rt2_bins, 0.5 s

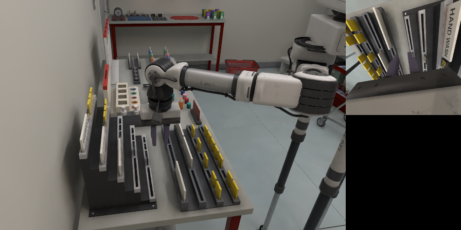R 723 218 167, 1 0 -100, 97 23 1, 24. Base. Camera 661 870 656, 3 -86 -52, -100 -5 3

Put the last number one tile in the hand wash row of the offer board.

0 43 93 95 128 128 128 200 128 128 128
